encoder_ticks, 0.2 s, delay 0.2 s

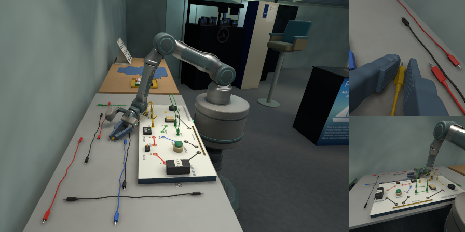R joints -29 60 105 129 59 5, 538 465 19, 26 89 -37, 97 -23 12, 12. Torso joints 192. Base. Camera 56 1347 629, 17 -88 -44, -97 -22 7
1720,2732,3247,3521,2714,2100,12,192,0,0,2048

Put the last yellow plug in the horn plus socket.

1762,2602,3273,3285,2673,2317,8,192,0,0,2048
